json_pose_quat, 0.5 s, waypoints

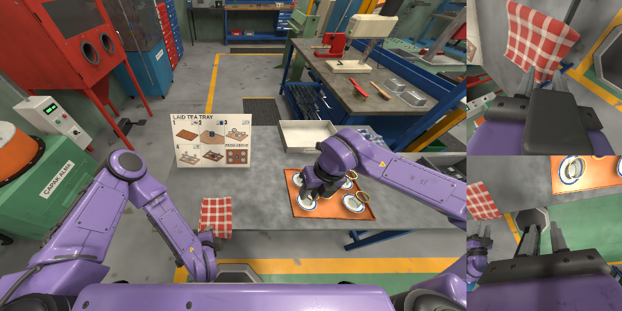R 350 -237 1086, 0 0 -100, 2 -100 0, 27. L 290 95 846, 58 4 -81, -79 -18 -58, 38. Base. Head 0 50. Camera 127 0 1541, 64 0 -77, 0 -100 0
{"right": {"position": [0.350, -0.237, 1.086], "rotation": [0.000, -1.000, -0.012, 0.002], "gripper": 0.027}, "left": {"position": [0.290, 0.095, 0.846], "rotation": [0.211, -0.735, 0.604, -0.225], "gripper": 0.038}, "base": [0.000, 0.000, 0.000], "head": [0.002, 0.872]}

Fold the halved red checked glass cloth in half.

{"left": {"position": [0.315, 0.078, 0.878], "rotation": [0.104, -0.873, 0.441, -0.180], "gripper": 0.041}}
